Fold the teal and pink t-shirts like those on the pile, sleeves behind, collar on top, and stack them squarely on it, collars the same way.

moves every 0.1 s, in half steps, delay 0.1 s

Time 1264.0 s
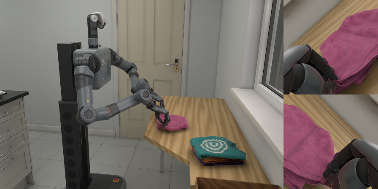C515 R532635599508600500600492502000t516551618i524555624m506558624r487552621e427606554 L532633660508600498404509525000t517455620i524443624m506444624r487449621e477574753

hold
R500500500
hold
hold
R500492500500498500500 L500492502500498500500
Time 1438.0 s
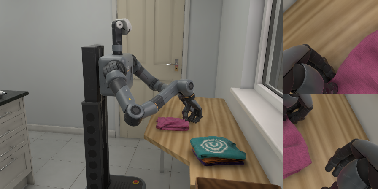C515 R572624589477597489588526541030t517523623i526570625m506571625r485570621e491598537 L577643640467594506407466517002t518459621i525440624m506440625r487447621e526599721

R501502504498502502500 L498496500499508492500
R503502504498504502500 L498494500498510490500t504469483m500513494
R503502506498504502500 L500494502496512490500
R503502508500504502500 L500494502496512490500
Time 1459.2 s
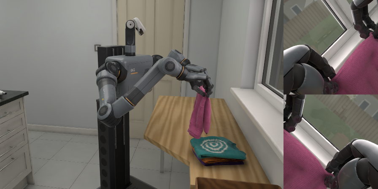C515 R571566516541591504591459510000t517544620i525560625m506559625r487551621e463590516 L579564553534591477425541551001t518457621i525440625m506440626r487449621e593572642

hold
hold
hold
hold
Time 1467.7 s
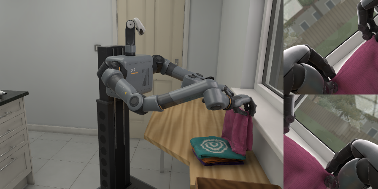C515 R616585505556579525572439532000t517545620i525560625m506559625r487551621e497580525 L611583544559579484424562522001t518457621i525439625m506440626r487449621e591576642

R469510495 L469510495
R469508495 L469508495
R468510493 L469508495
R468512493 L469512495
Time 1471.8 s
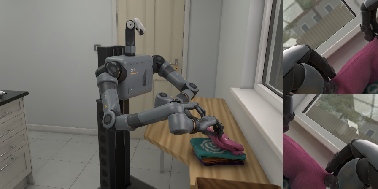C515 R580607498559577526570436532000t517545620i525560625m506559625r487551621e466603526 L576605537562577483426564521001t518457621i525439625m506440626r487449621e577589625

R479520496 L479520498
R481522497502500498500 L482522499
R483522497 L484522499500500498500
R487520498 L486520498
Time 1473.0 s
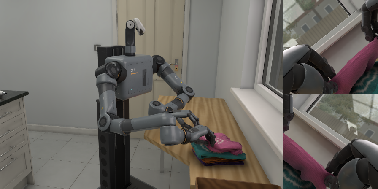C515 R573616497560575526569434531000t517545620i525560625m506559625r487551621e461607529 L568614536563575482427566521001t518457621i525439625m506440626r487449621e571594623

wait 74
R500504500 L498504500
R500510500502500500500 L500508500
R500514500 L500514500
R500516500 L500518502500500498500
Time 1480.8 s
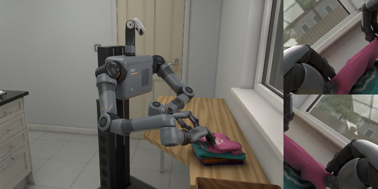C515 R573618497560575527569434531000t517545620i525560625m506559625r487551621e461607529 L568616535563575482427566521001t518457621i525439625m506440626r487449621e571594623

R500520500 L498520502
R500522500 L498520500
R500520500502500498500 L500520500
R502518500 L500518500500500498500
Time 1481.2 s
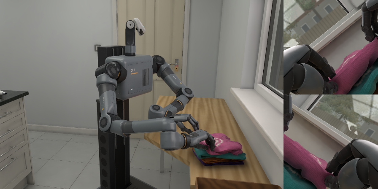C515 R573622497560575527568434531000t517545620i525560625m506559625r487551621e462607530 L568620535564575482428566520001t518457621i525439625m506440626r487449621e570596623

R502516500 L500516502
R500510500 L500512502
R500506500
hold
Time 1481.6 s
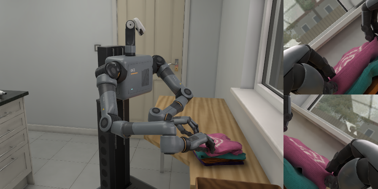C515 R573625497561574528568433530000t517545620i525560625m506559625r487551621e462608531 L568623536565574482429567520001t518457621i525439625m506440626r487449621e569597624

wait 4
R500498500
hold
hold
hold
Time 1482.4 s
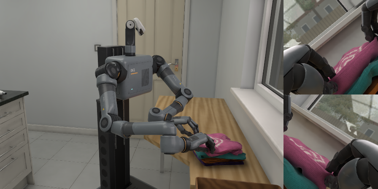C515 R573625497561574528568433530000t517545620i525560625m506559625r487551621e463608531 L568623536564574482429567520001t518457621i525439625m506440626r487449621e569597624

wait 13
Rt504527485i498475489 L500502500498500500500t504471484i498526489m500515493
R500502500t502516493i499483493m500491496r500503500 Lt502482492i499518493m500510495r500497500
Rt500496501i500497498m500500498r499509500 Lt500502500i500504498m500501498r499492500
Rt499486503i500503499m500504499 Lt499512502i500498499m500497499r499489500
Rt499484503i500503499m500504499r499509500 Lt499513502i500497499m500497499
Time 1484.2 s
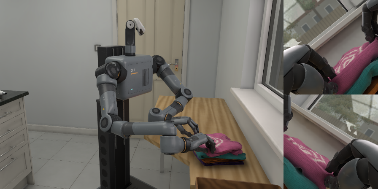C515 R573625497561574528568433530001t517543621i525560625m506559625r487556621e463608531 L568623535564574482428567520003t518459622i525440625m506440625r487444621e569597624

Rt499486503i500504500m500504500 Lt499512502m500496500r499494500
Rt500494501i500502500 Lt499506501m500499500
Rt500498500i500503500m500502500r500503500 Lt500503500i500498500m500498500r500497500
Rt500498499i500504500m500504500r500504500 Lt500502500i500496500m500497500r500496500
hold
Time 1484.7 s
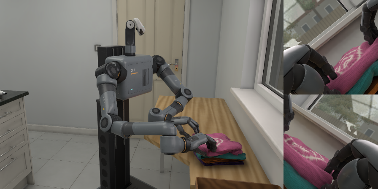C515 R573625497561574528568433530019t517528624i525564624m506564624r486563621e463608531 L568623536564574482428567520019t517472624i525437625m506436625r486436621e569597624

Rr500503500
Rt500499500r500502500 Lt500501500i500498500m500498500r500498500
R498496500 L500496500t500501500i500499500
R498492500t500498500i500501500m500502500r500502500 L500492500t500502500i500498500m500498500r500498500
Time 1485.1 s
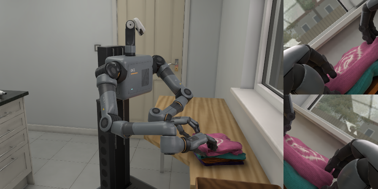C515 R573625497561574528568433530025t516526623i525567624m506567624r486568621e463608531 L568623536564574482428567520024t517473624i525433625m506433625r486432621e569597624

R498488500 L498488500i500499500
R498486500498500502500i500502500m500502500r500502500 L498486500500500502500t500502500i500498500m500498500r500498500
R498484500 L498484500
R500482500498500502500t501499500i500502500m500501500 L498482500501500504500t500502500
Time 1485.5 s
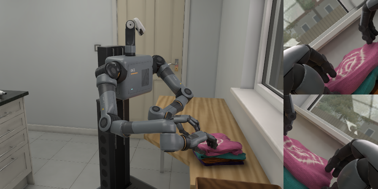C515 R573623497560575527569434531028t516524623i525569624m506569624r485570621e462608530 L568621535564575482428566520027t517475624i526431625m506431625r485430621e569597624

R498482500499500504500 L498482500501502506500
R498480500499500504500e490490488 L498480500503500506500
R498478498497500507500e489486486 L496478503503500506500
R496474499495500509500 L494476503504500510500
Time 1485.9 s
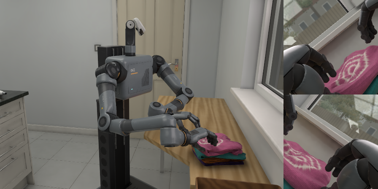C515 R572619496558577526571437531030t517524623i526570624m506570624r485570621e461606529 L568617536561578483425563521030t516477624i526430625m506430625r485430621e570596624

R496474499494500513500 L496474503504500511500
R497474496495502515500 L496474503504500513500e496506503
R497472494493500516500 L497472505505500517500e487518506
R497474496493500516500 L495472505505500517500e477526508
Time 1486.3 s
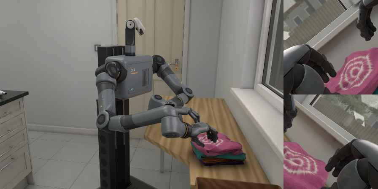C515 R571613496550584522577445534030t517524623i526570624m506570624r485570621e459603525 L566611536553584485420555523030t516477624i526430625m506430625r485430621e570596624

R497474496493500517500 L495474505505500517500e470528505
R498478498493500517500 L497476507505500517500e466528504
R499478496493500516500 L497478505505500515500e464528502
R499480496495500515500 L499480504504500513500e461526499
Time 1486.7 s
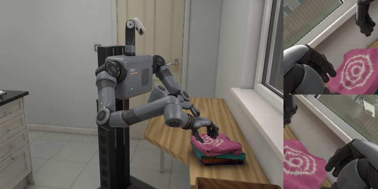C515 R570608495539591517583458537030t517524623i526570624m506570624r485570621e460598520 L565606538540591488413542525030t516477624i526430625m506430625r485430621e564602625

R499482496495500515500 L499482506505500515500e459524497
R502484498493500516500 L499484506505500515500e457522495
R502484498493500516500 L501484506504500513500e456518493
R500486498494500513500 L501486506504500513500e456514491
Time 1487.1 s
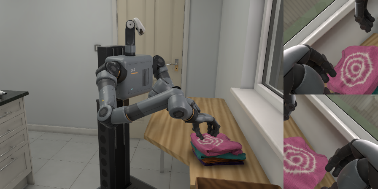C515 R570605494528595512587470539030t517524623i526570624m506570624r485570621e463593517 L564603539529595491408530526030t516477624i526430625m506430625r485430621e555607624

R500488498496500513500 L501488506504498511500e458512491
R500490498494500513500 L499490506504498511500e460508491
R502490498494500511500 L501492504504500511500e464506492
R502492498495500509500 L501492504502500510500e468504493
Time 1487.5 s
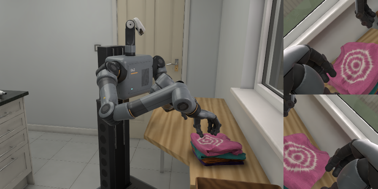C515 R570602493518598508590480540030t517524623i526570624m506570624r485570621e465588515 L563600540519598494406520527030t516477624i526430625m506430625r485430621e545610622

R502494498497500509500 L501494504501500506500e479504496
R500496500497500507500 Le489502498
hold
R500498500
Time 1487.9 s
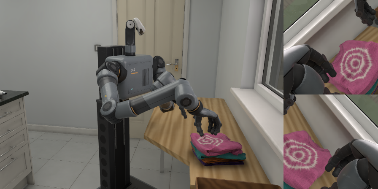C515 R570601492513599506590486540030t517524623i526570624m506570624r485570621e467585513 L563600541515599495405516527030t516477624i526430625m506430625r485430621e541610621

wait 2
R500500502 Lt501500500i500499500
Lt515495500i501489501m500495502r500499500
Lt540475493i503465497m500477504r499488502
Lt551455477i505446486m500443496r497465500
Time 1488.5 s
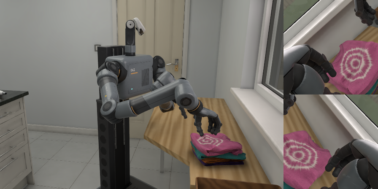C515 R570601492513599506590486540030t517524623i526570624m506570624r485570621e467585513 L563600541515599495405516527031t519476624i526428625m506430625r485430621e540610621

Lt538440462i506441473m500428480r494440486
Lt504439456i504462478m500447479r494441476
Lt489459469i502484488m500474483r496465481
Li501493492m500490491
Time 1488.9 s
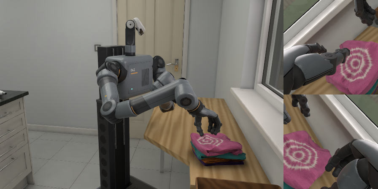C515 R570601492513599506590486540030t517524623i526570624m506570624r485570621e467585513 L563600541515599495405516527039t574418589i532365604m506359613r480374612e541610621

Lt492494497m500492492r499493493
Rt500498500i500501500m500501500r500502500 Lt496498499
R495498497 L504502497500504500500t499499499i500498498
R488494492t500497500i500503500m500503500r500503500 L507504495500508498500e522500508
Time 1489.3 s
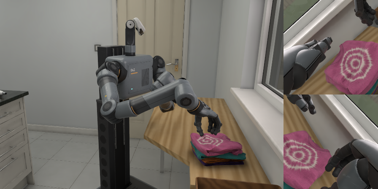C515 R570601493513599506590486540030t517524623i526570624m506570624r485570621e467585513 L563600541515599495405516527028t559397575i533358597m506348602r478357599e541610621

R484494491 L511506492499512494500t499500500e533500513
R484494489502500498500t500497500i500503500m500504500r500503500 L513506492497514494500t499500500e533500517
R482492487i500502500 L512508490497516494500e538498518
R479490485502500498500t500497500i500503500m500503500r500503500 L514508487497516494500e542496521
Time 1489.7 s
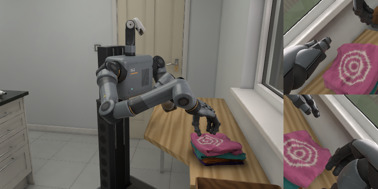C515 R567600491514599506590485540036t517521623i526573625m506573624r485573621e465585513 L566601539518598493408519535028t558397574i533357596m506347601r478356597e546610624

R479492485t500496500i500503500m500503500r500503500 L516510487497518494500e536498522
R477492484502500498500i500503500r500503500 L516512489495520493500
R477492484t500495500i500504500m500504500r500504500 L518514489495520493500
R477490484500500498500t500497500m500502500 L518516487495520493500e534498531
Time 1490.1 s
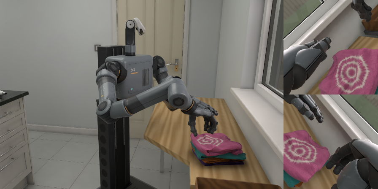C515 R562598487515599507590483540043t517517623i526577625m506577624r485577621e462585512 L569603536522597488415525547028t558397574i533357596m506347601r478356597e554610629

R477490486502500498500t500495500i500504500m500505500r500504500 L516516485495522493500e549490534
R480492487502498498500t500498500i500502500m500502500r500502500 L516518485493524493500e551488536
R482492487t500496500i500504500m500504500r500504500 L518520487493524493500e539492536
R482494489500500498500t500498500i500502500m500502500r500502500 L518520487493524493500e527498536
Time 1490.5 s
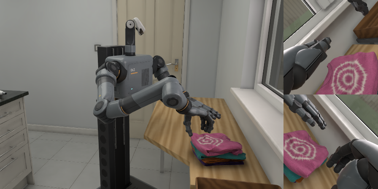C515 R558596484517598508589481540052t517513623i527581625m506581624r484581621e459584512 L574607533525595481426531559028t558397574i533357596m506347601r478356597e563609636

R486494490t500496500i500504500m500504500r500504500 L514520487493524495500e518500535
R488496492 L512520488491524495500e516500534
R493496495502500500500i500502500m500502500 L512522488491522495500
L512524488491522495500
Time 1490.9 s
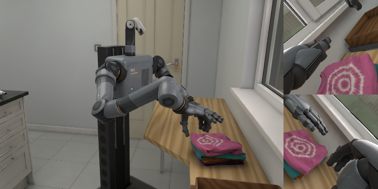C515 R554595481519598508589480540059t517509623i527584625m506584624r484584621e457584511 L577611529525593472439538570028t558397574i533357596m506347601r478356597e567608643

L510524488491524495500
R500500500 L508526490493522495500
L508526490493520497500
L508526488491520497500
